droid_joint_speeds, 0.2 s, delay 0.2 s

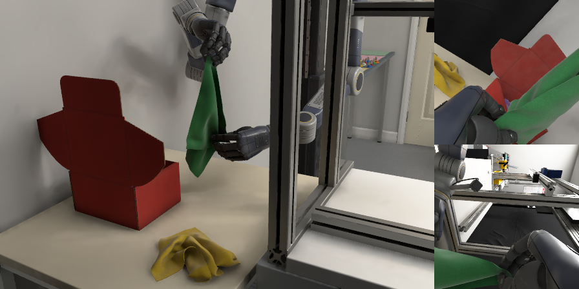R joints 28 23 -40 112 53 -67 -87, 507 -21 372, 79 24 -57, -17 97 17, 1, tips 15 42 122, 21 56 124, 4 59 124, -12 55 122, -28 57 109. L joints -11 3 5 68 99 -41 -25, 502 -13 163, 10 -98 -17, -99 -11 1, 0, tips 15 -38 126, 22 -51 126, 3 -49 127, -13 -47 121, -28 -49 110. Torso joints 742. Base. Camera 1452 559 549, -81 -49 -34, -51 86 -3

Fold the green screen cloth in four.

[0.00, 0.00, 0.00, 0.00, 0.00, 0.00, 0.00, 1.00, 0.000, 0.000, 0.000, 0.000, 0.000, 0.000, 0.000, 0.000, 0.000, 0.000, 0.000, 0.000, 0.000, 0.000, 0.000, 0.00, 0.00, 0.00, 0.00, 0.00, 0.00, 0.00, 1.00, 0.000, 0.000, 0.000, 0.000, 0.000, 0.000, 0.000, 0.000, 0.000, 0.000, 0.000, 0.000, 0.000, 0.000, 0.000, 0.000, 0.000, 0.000, 0.00]
